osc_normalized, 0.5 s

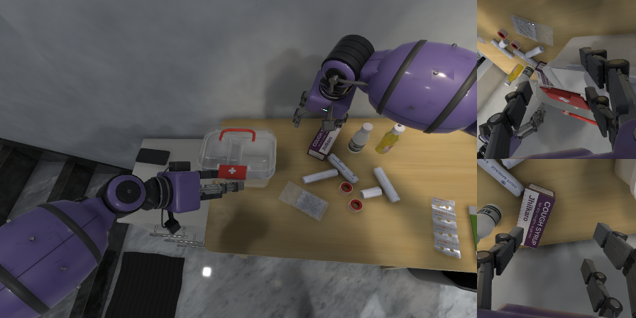R 755 55 179, 23 1 -97, 34 94 9, 87. L 543 296 189, 38 -61 -70, 25 79 -55, 71. Camera 337 186 723, 46 14 -88, 8 -99 -11

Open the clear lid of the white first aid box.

[0.188, -0.292, -0.397, -0.041, 0.190, -0.201, -0.41, 0.314, -0.050, 0.458, -0.153, 0.061, 0.390, -0.11]
